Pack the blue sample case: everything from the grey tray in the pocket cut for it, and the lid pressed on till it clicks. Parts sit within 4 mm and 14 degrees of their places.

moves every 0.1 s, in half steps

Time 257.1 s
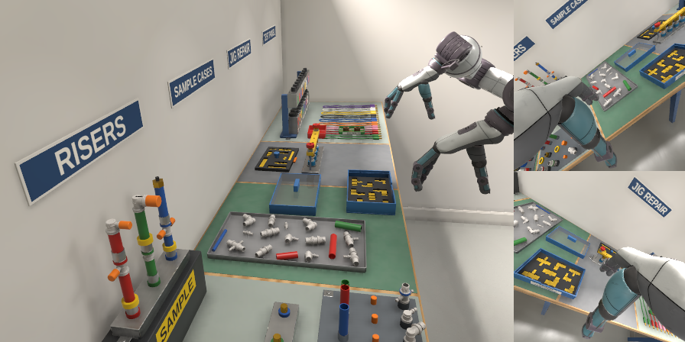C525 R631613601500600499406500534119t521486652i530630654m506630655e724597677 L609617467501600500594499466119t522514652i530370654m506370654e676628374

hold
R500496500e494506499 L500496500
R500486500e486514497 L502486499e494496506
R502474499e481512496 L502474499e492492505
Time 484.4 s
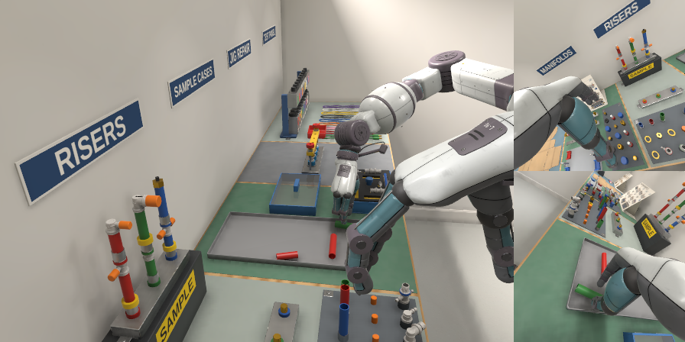C525 R560667523503600505450506413013t521535654i523582655m509554593e660578600 L541570334500600501600500492119t522514652i530370654m506370654e622593269

R527530480
R520532490
R509528496i500501500
R504524500
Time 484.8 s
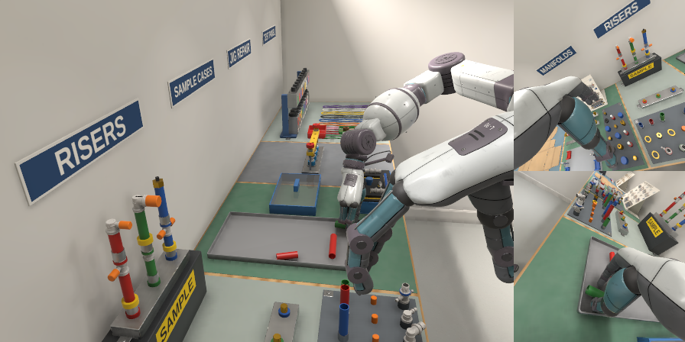C525 R564674520503600506450506414016t521532654i523584655m509554593e661580600 L541570334500600501600500492119t522514652i530370654m506370654e622593269

R500514500
hold
hold
hold
Rt500505500i500499501
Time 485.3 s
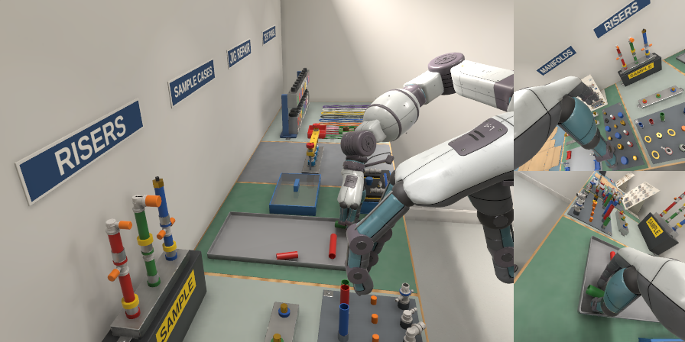C525 R564674520503600505450506413016t521532654i523583654m509554593e660580600 L541570334500600501600500492119t522514652i530370654m506370654e622593269

Rt500506500i500497501
Rt500506500i500496501
Rt500506500i500494500
Rt500505500i501492500
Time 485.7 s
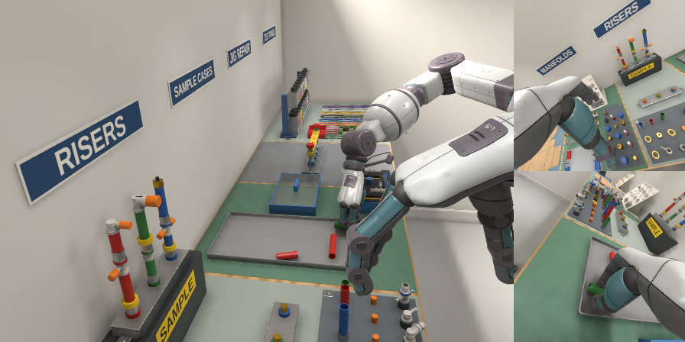C525 R564674520502600505450505413007t521540654i523579656m509554593e660580600 L541571334500600501600500492119t522514652i530370654m506370654e622593269

Rt500505499i501491499
Rt500503499i501494498
Rt501505498i501493497m500500496
R502496503t501506498i501494498
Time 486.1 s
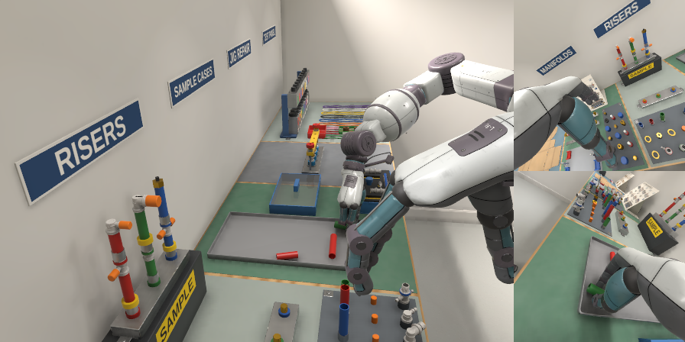C525 R564674520503600505450506413006t521540653i523577655m509554590e661580600 L541571334500600501600500492119t522514652i530370654m506370654e622593269

R501474502m500500496
R498444501499498498500t501505499m500500496
R498420501498494497500
R514416517494490494500m500500496
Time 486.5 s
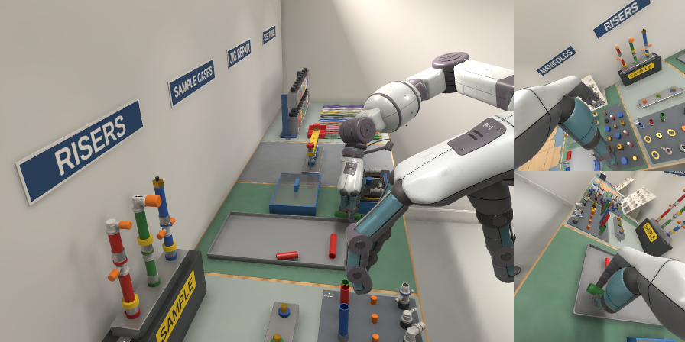C525 R564661521504600504453505412006t521540653i523577655m509555586e663579601 L541570334500600501600500492119t522514652i530370654m506370654e622593269

R540428543493486493500
R565454567492484491500
R581482581492484488500
R584500586492486488500
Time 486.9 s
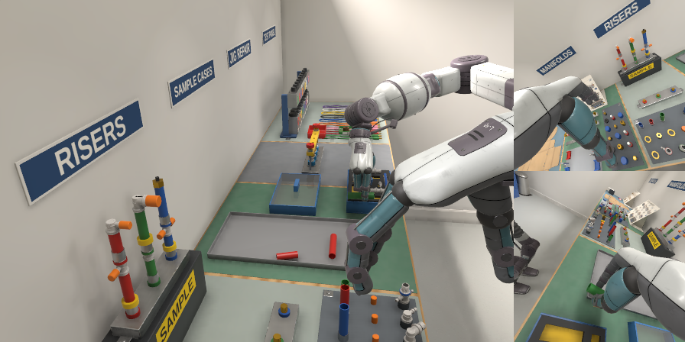C525 R579653535509600499463502407006t521539653i523577655m509555584e679582602 L541570334500600501600500492119t522514652i530370654m506370654e622593269

R580506584492486488500
R570506571495488492500e569524493
R556506557497492492500e555526493
R539506539e537518495
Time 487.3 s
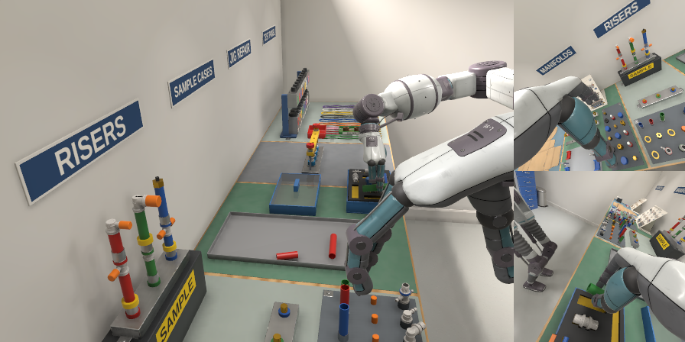C525 R592654548514599496470500405006t521539653i523577655m509555584e695587601 L541570334500600501600500492119t521514652i530370654m506370654e622594269

R519502519501498497500
hold
hold
hold
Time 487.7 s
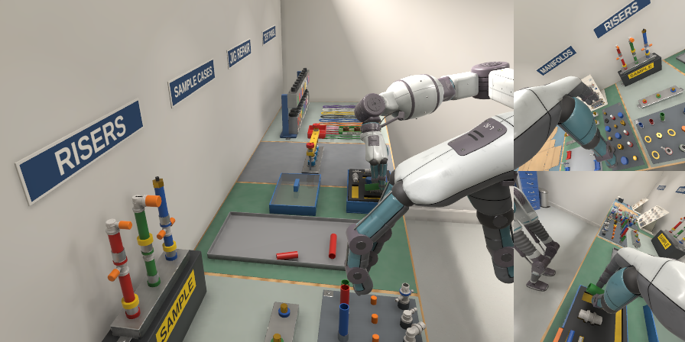C525 R594654550514599496470501404006t521539653i523577655m509555584e697588601 L541571334500600501600500492119t522514652i530370654m506370654e622593269

R498516501499496498500
R500532500498494497500i501496499
R500534500498494497500
R500528500
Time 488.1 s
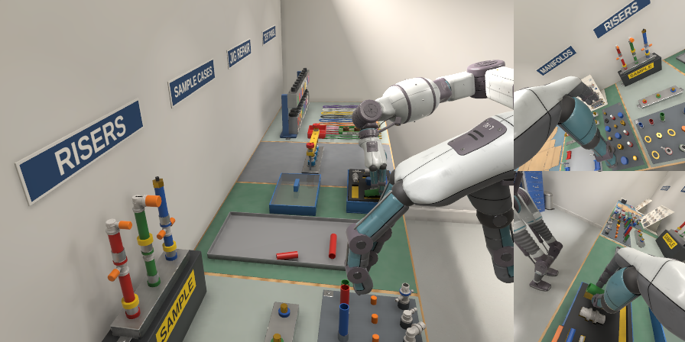C525 R594660550516599496474500403006t521540653i524577655m509555584e694587601 L541570334500600501600500492119t522514652i530370654m506370654e622593269

R502522499500498500500i500496499m500500501
R503516501
R500508500
R497504499
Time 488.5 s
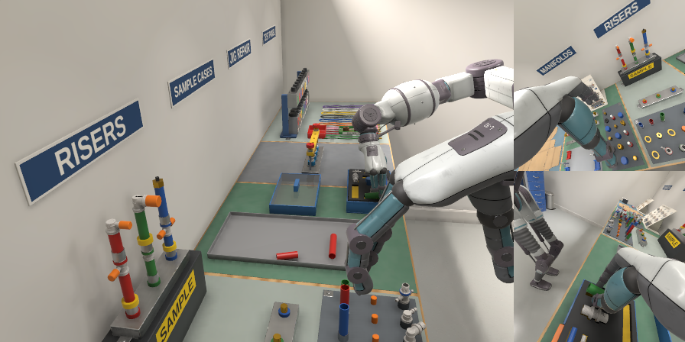C525 R594663550516599496474500403006t521540653i523577655m509555584e694587601 L541570334500600501600500492119t522514652i530370654m506370654e622593269

R496500500
R494500502
R494500502
R494500502
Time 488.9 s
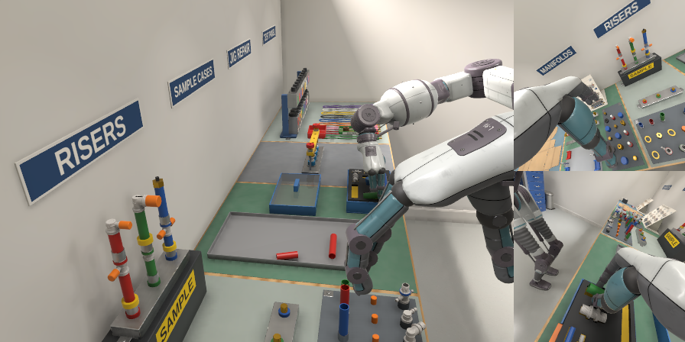C525 R593663550516599496474500403006t521540653i523577655m509555584e692586601 L541571334500600501600500492119t522514652i530370654m506370654e622593269

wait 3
Rt500502499i500498499
Rt500499500i500499500
Ri500501500
hold
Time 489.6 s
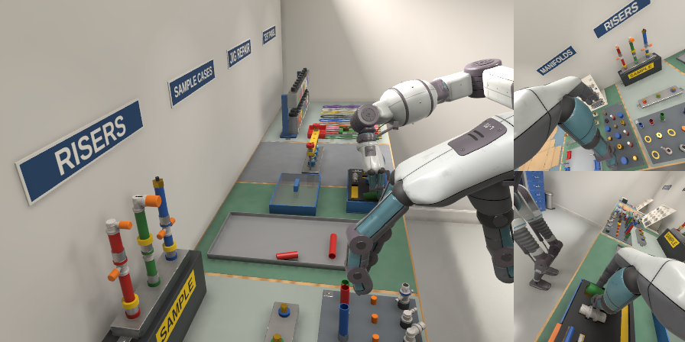C525 R593663550516599496474500403008t522538654i523578655m509555584e692586601 L541570334500600501600500492119t522514652i530370654m506370654e622593269

Rt500499500i500501500
Ri500502500
Rt500496500i499504500
Rt500497500i500503500m500500502
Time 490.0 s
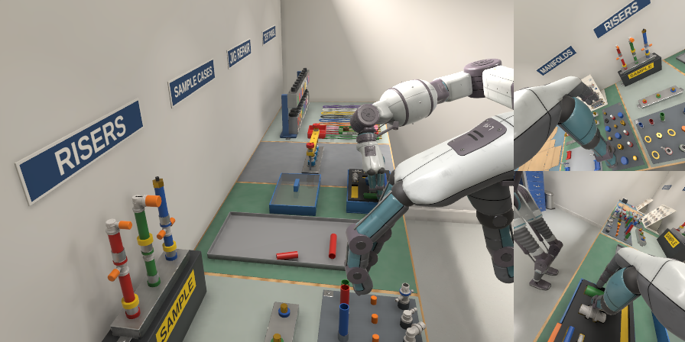C525 R593663550516599496474500403012t522536654i523581655m509555585e692586601 L541570334500600501600500492119t522514652i530370654m506370654e622593269

Ri500501500m500499504
Rm500499504
Ri500499500m500499504
Rt500501500m500500503
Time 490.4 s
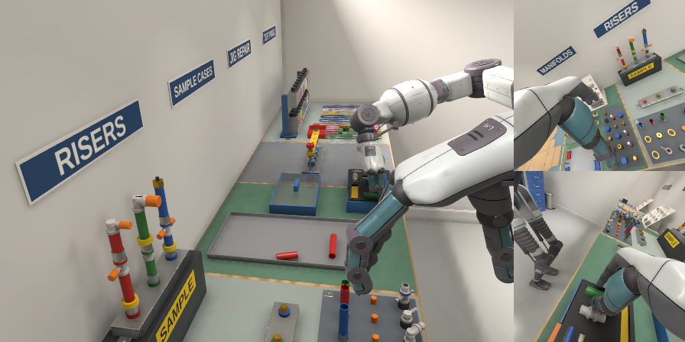C525 R593663550516599496474500403012t522535654i523581655m509553590e692586601 L541570334500600501600500492119t522514652i530370654m506370654e622593269

R498486501m500500503
R496466500m500501502
R484454489501512502500m500501502
R463458469500532504500
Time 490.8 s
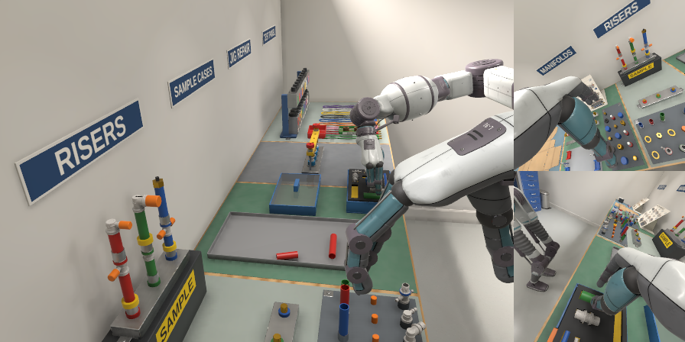C525 R590656548515599495468500405011t522536654i523581655m509554593e693586601 L541570334500600501600500492119t522514652i530370654m506370654e622593269

R442472447502550506500
R425490432501562509500
R421502425502564511500
R427506431504560509500
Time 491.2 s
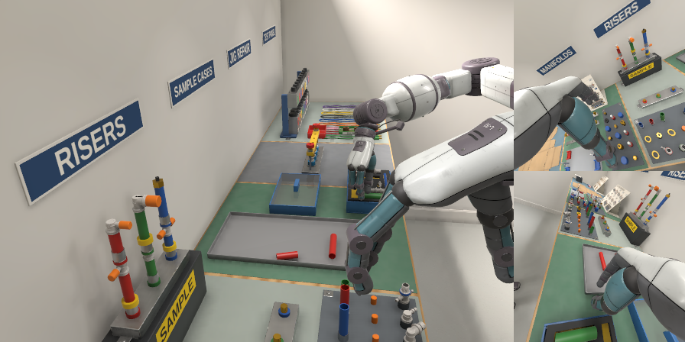C525 R574654535508599492431500427011t522536654i523581655m509554593e689585602 L541571334500600501600500492119t522514652i530370654m506370654e622593269

R433504436504554509500
R438504440504550509500
R441504443504546509500
R445506445503544508500
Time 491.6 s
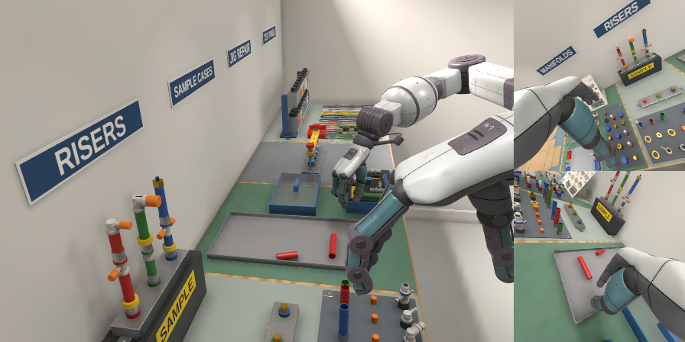C525 R561655523501600494410499456011t522536654i523581655m509554593e677582602 L541570334500600501600500492119t522514652i530370654m506370654e622593269

R445514448504544507500
R444520446506546506500
R444526446506544506500e394508483
R451536453506536506500e404526481
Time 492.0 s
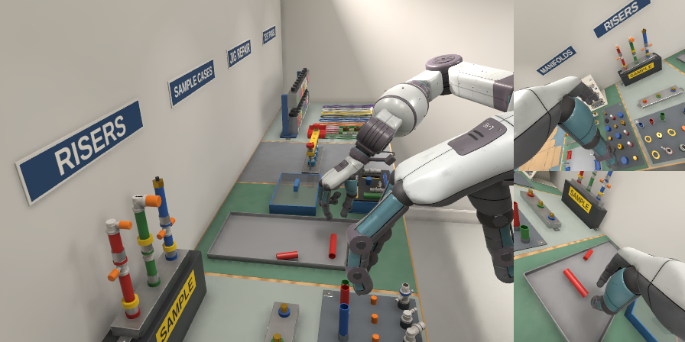C525 R549659512497600497401497486011t522536654i523581655m509554593e657581600 L541571334500600501600500492119t522514652i530370654m506370654e622593269

R466542465503526505500e422524479
R482526483502514503500e455510486
R495510496e485504495
hold
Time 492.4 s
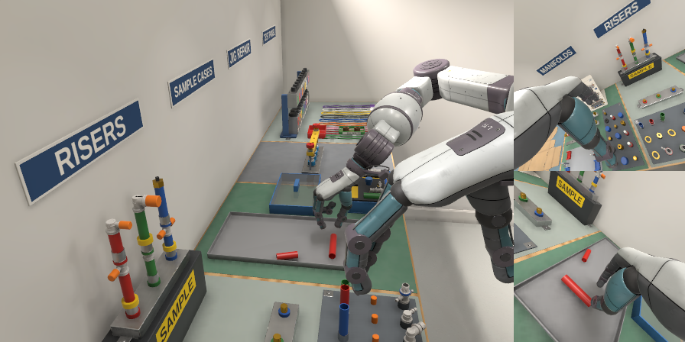C525 R545664509496600499400496495011t522536654i523581655m509554593e647584597 L541571334500600501600500492119t522514652i530370654m506370654e622593269

hold
hold
hold
hold
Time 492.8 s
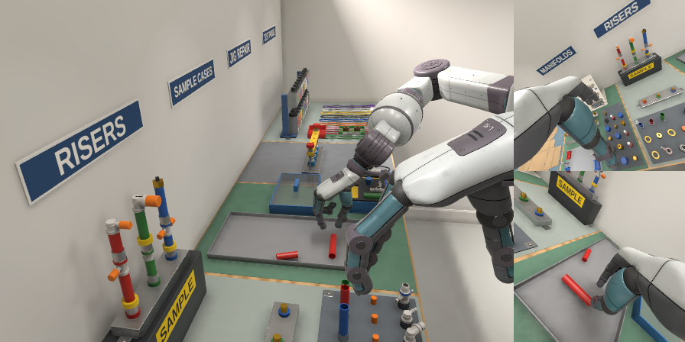C525 R546664509496600499400496495011t522536654i523581655m509554593e647584597 L541571334500600501600500492119t522514652i530370654m506370654e622593269

hold
R499502498500504500500i500499500
R500508486500522500500t499497500i499502500
R503514472500540500500
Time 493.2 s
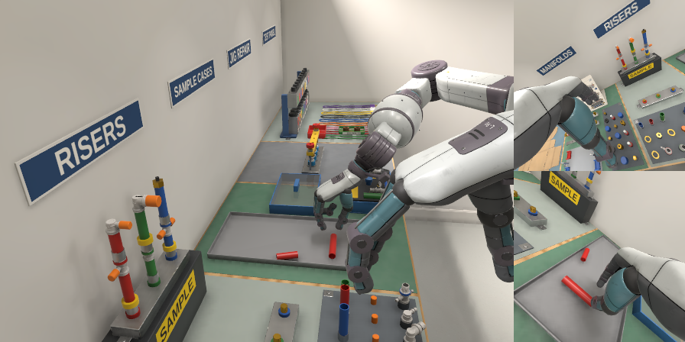C525 R546665507496600499400496505013t521534654i523582655m509554593e645585596 L541570334500600501600500492119t522514652i530370654m506370654e622593269

R502524470500548500500
R500532478503544501500
R499534487503526501500
R498532494e476512489
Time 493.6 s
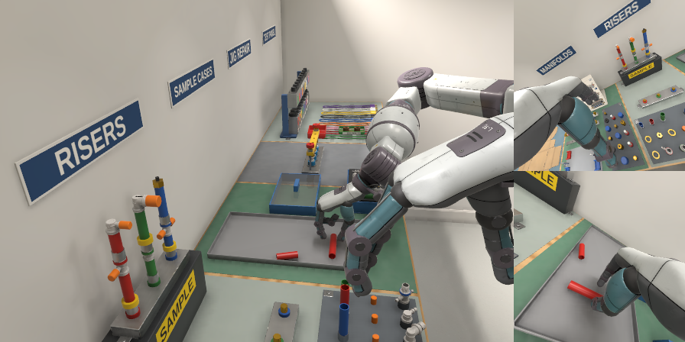C525 R545671503496600501405496530015t521533654i523583655m509554593e632589591 L540571334500600501600500492119t522514652i530370654m506370654e622594269

R500528500e490504495
R500520500500500500500
R502512499
hold
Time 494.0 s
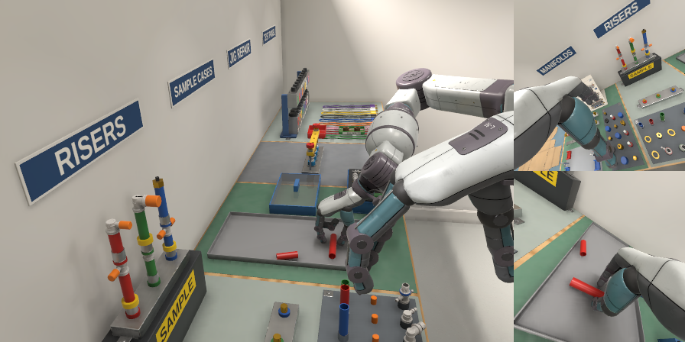C525 R546674503496600501405496530015t520533653i523583655m509554593e631590590 L541570334500600501600500492119t522514652i530370654m506370654e622593269

Rt501500500
hold
Rt501502500i500496500
Rt501505500i501493500
Ri501492499
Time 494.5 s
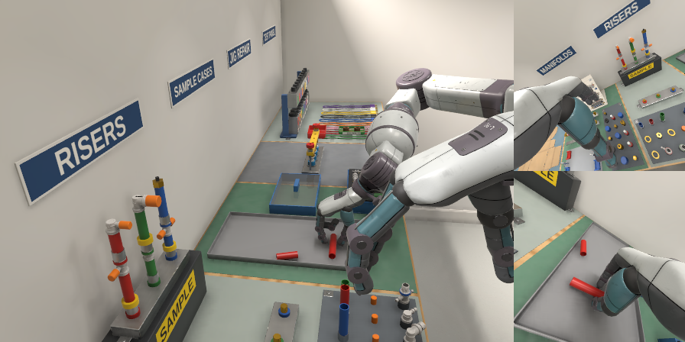C525 R546674503496600501405496530012t521534653i523579656m509554593e631590590 L541570334500600501600500492119t522514652i530370654m506370654e622593269

Rt501505500i501492500
Rt501505500i501494500
Rt500501500i500499500
Rt501505499i501496498m500500498
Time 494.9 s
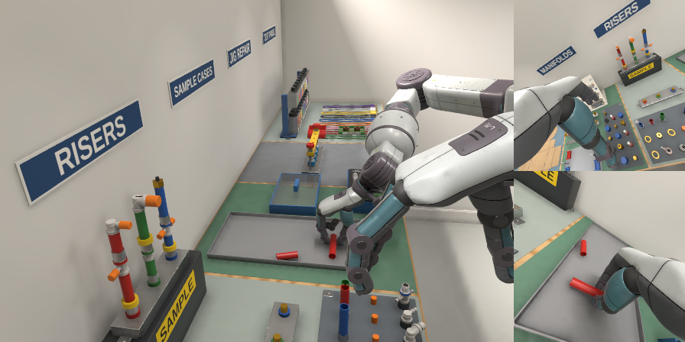C525 R546674503496600501405496530007t521537654i524573656m509554593e631590590 L541570334500600501600500492119t522514652i530370654m506370654e622593269

Rm500499496
R498502501t501507498i501494498
R498486501m500500496
R498464501m500500496
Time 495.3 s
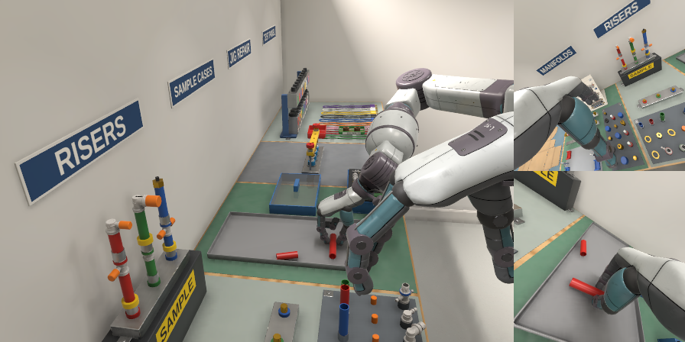C525 R546674503496600501405496530005t521538653i524573655m509554589e631590590 L541571334500600501600500492119t522514652i530370654m506370654e622593269

R500438500m500500496
R503424505502500499500e510468505
R512422526505500497500m500501497e528462513
R522430552505500497500e558466524
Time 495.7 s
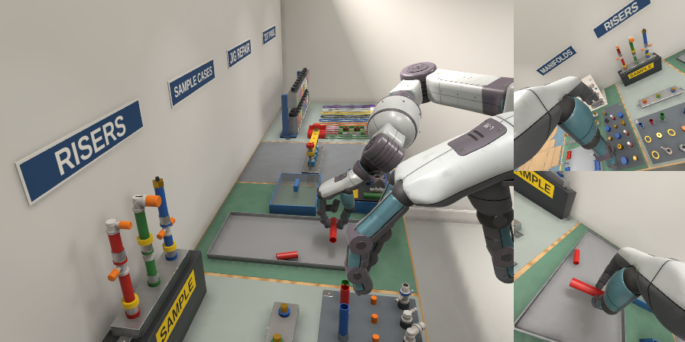C525 R546661504496600502405496530005t521538653i524573655m509554585e635584592 L541571334500600501600500492119t522514652i530370654m506370654e622593269

R536456577505500497500
R545482595505500497500
R547498603505500497500
R547504603505500497500
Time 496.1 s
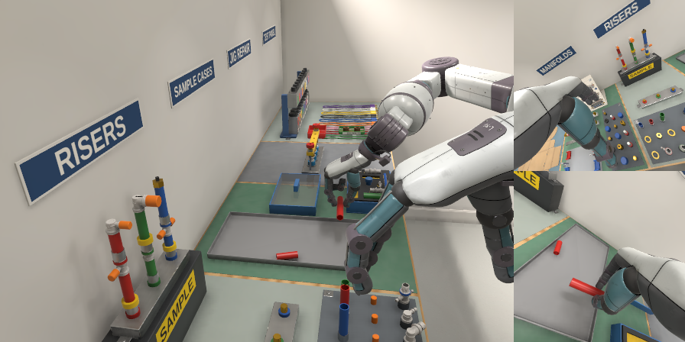C525 R555653524499600506405497529006t521538653i524573655m509555583e657582599 L541570334500600501600500492119t522514652i530370654m506370654e622594269

R546504601505500497500
R546504601505500497500
R546506601505502497500
R546506601505502497500
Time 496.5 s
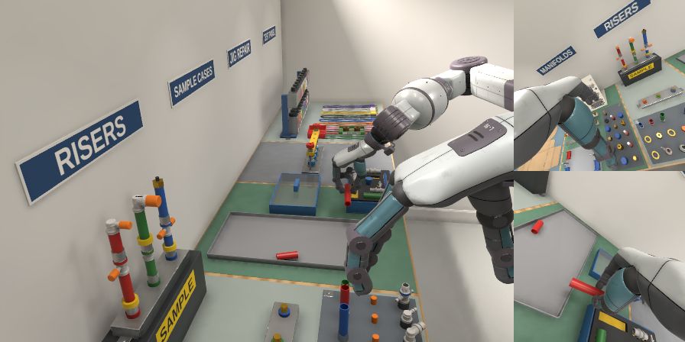C525 R566654546501600509405498530006t521538653i524573655m509555583e682583602 L541571334500600501600500492119t522514652i530370654m506370654e622594269

R543504596505500497500
R540502588
R533502574503500498500e574506490 Le500502500
R526502555
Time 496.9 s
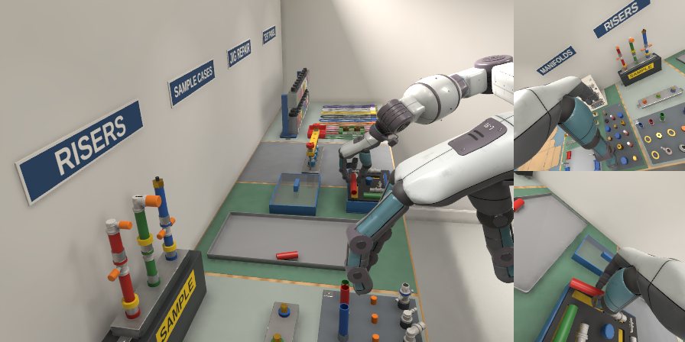C525 R574655563502599512404499530006t521538653i524573655m509555583e701584600 L541570334500600501600500492119t522514652i530370654m506370654e622594269

R514502529
R505502511
hold
hold
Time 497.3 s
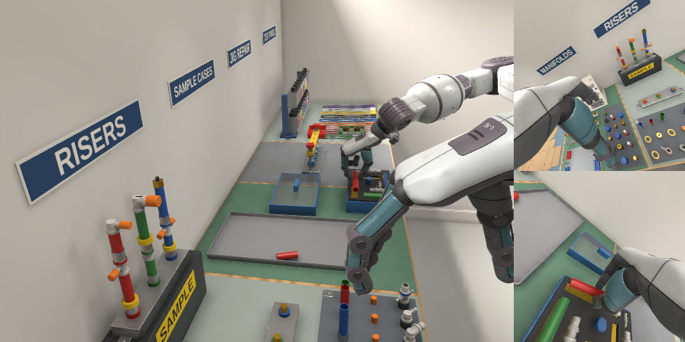C525 R576655568503599512404499530006t521538653i524573655m509555583e705584600 L541570334500600501600500492119t522514652i530370654m506370654e622594269

hold
hold
hold
R502498499
hold
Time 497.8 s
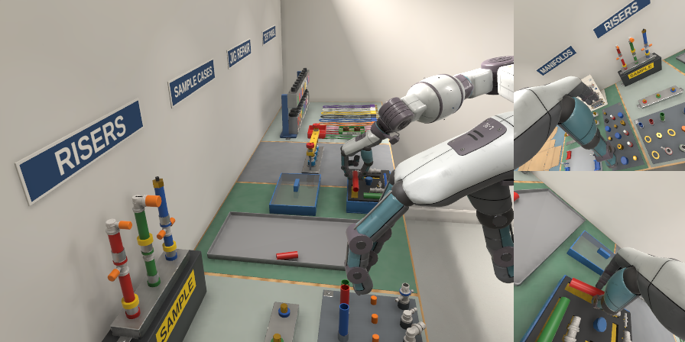C525 R577655568503599513404499530006t521538653i524573655m509555583e705584600 L541570334500600501600500492119t522514652i530370654m506370654e622594269

R500500500
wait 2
R500514504500504500500
R500528507501506502500t501506499i500496499
R500532507503506501500m500500501
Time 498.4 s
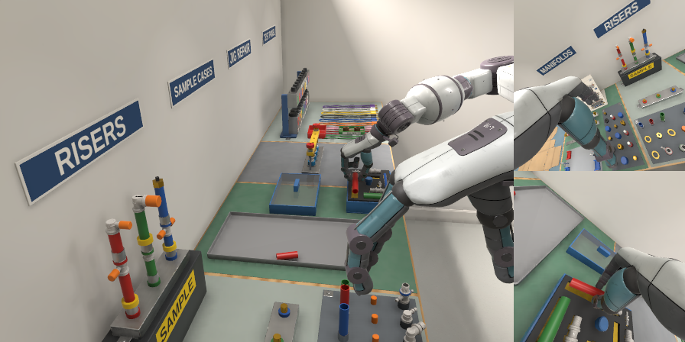C525 R577657569503599513405499531006t521538653i524573655m509555583e705584600 L541570334500600501600500492119t522514652i530370654m506370654e622594269

R500528504502504499500
R501522502500502500500t501505499
R501516502m500500501
R500508500
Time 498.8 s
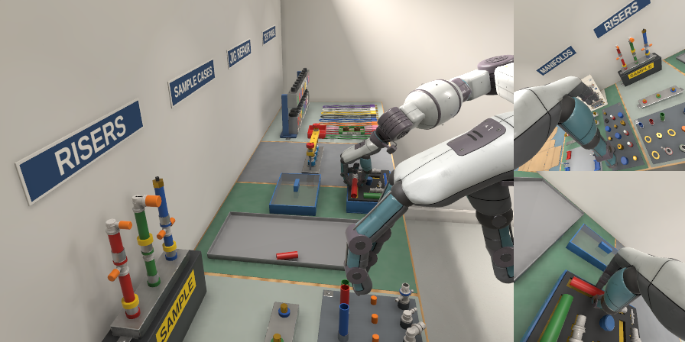C525 R577663570503599513406499534006t521538653i524574655m509555584e703584600 L541571334500600501600500492119t522514652i530370654m506370654e622594269

R498502497
R500502496
R498502494
R498500494
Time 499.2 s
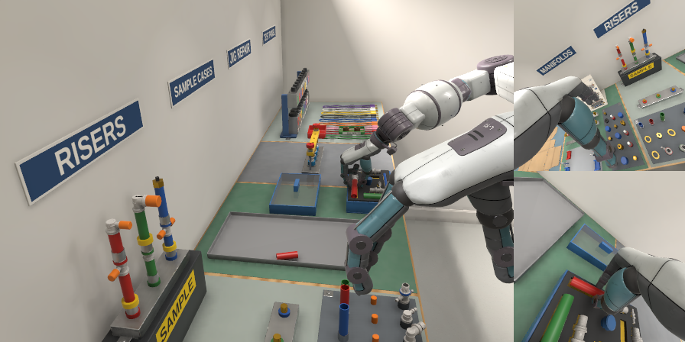C525 R576663569503599513406498534006t521538653i524573655m509555584e702584600 L541570334500600501600500492119t522514652i530370654m506370654e622594269

R498500494
hold
hold
hold
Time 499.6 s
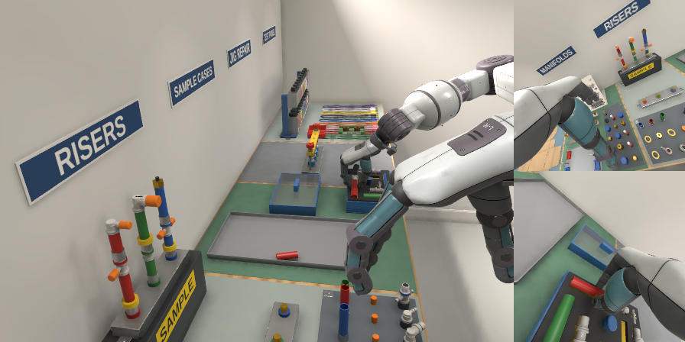C525 R576663569503599513406498534006t521538653i524574655m509555584e702584600 L541571334500600501600500492119t522514652i530370654m506370654e622594269

Rt501503499i501497499
Rt500501500i500499500
Rt500499500i500501500
hold
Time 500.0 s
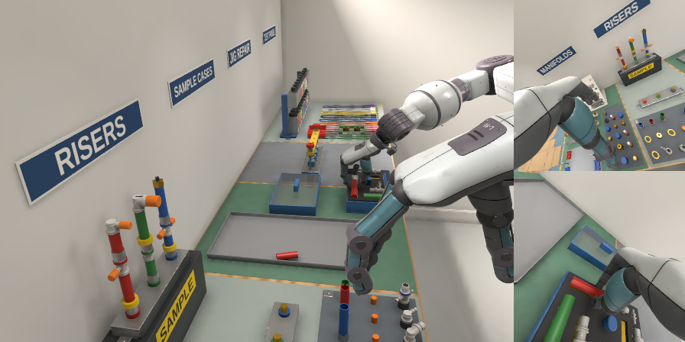C525 R576663568503599513406498534007t521537653i524574655m509555585e702584600 L541570334500600501600500492119t522514652i530370654m506370654e622594269

Rt500499500i500501500
Ri500501500
Rt500497500i499503500
Rt500496500
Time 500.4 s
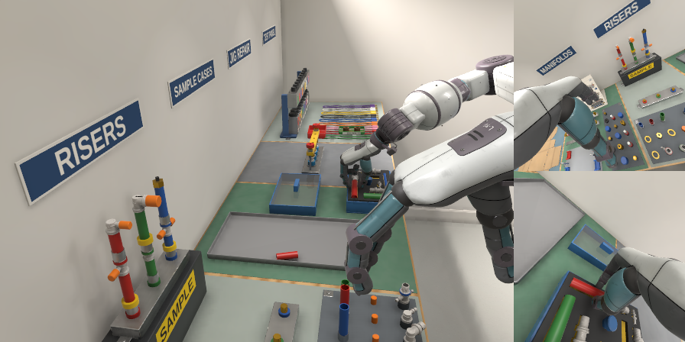C525 R576663568503599513406498534009t521536653i524576655m509555585e702584600 L541571334500600501600500492119t522514652i530370654m506370654e622594269

Ri500502500
Rt501499500
hold
hold
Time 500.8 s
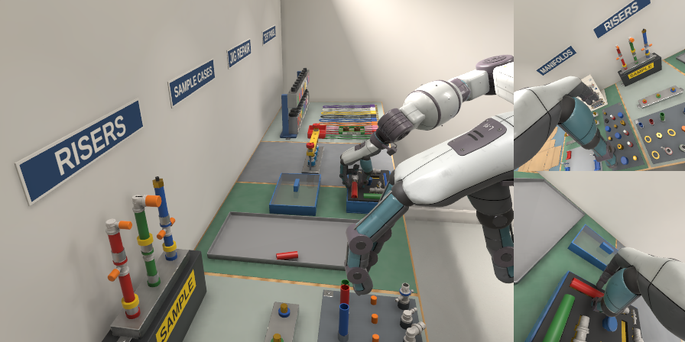C525 R576663568503599513406498534013t521533653i524578655m509555585e702584600 L541570334500600501600500492119t522514652i530370654m506370654e622594269

R500492500t500501500
R501474497
R492458488500506500500t500502500i499502500m500500503
R479456471499516498500t500502500m500499504
